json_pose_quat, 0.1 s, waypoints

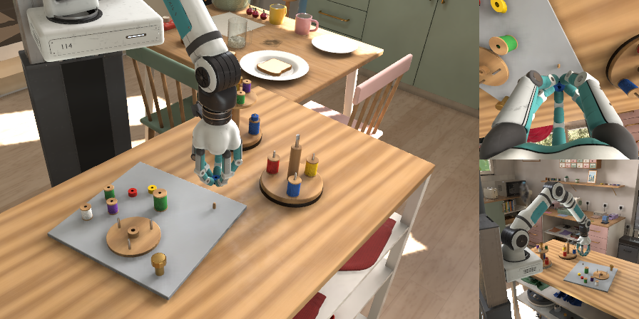R 639 142 105, 0 0 -100, 81 59 0, 16, tips 0 -15 146, 14 -4 147, 10 13 146, -10 13 146, -15 -5 146. Base. Camera 1370 -234 754, -69 41 -59, 48 88 5
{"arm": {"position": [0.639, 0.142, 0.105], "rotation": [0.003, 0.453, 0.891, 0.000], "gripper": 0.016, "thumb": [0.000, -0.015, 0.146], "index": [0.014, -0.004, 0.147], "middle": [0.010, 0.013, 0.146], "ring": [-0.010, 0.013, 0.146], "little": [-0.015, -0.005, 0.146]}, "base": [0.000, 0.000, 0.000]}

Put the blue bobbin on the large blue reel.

{"arm": {"position": [0.649, 0.183, 0.118], "rotation": [0.003, 0.382, 0.924, -0.001], "gripper": 0.001, "thumb": [0.000, -0.005, 0.140], "index": [-0.001, 0.000, 0.138], "middle": [0.000, 0.001, 0.138], "ring": [-0.001, 0.002, 0.138], "little": [0.000, 0.000, 0.137]}}
